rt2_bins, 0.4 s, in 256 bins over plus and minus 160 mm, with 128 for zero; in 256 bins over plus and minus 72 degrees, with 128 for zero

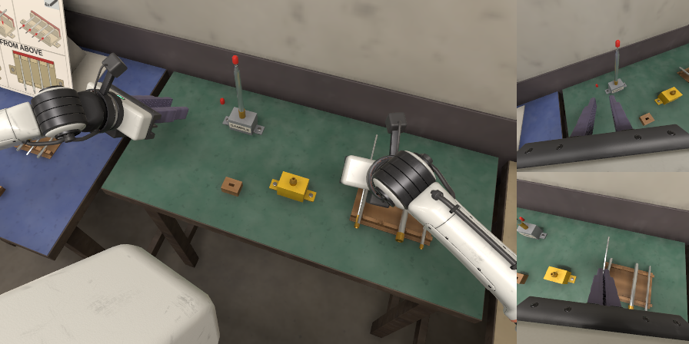R 579 -188 107, 48 10 -87, 7 -99 -7, 2. L 586 215 173, 67 -22 -71, -31 -95 0, 32. Camera 174 -123 797, 45 18 -87, 31 -95 -4

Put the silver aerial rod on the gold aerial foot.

0 125 149 139 130 108 132 248 128 128 128 128 128 128 191
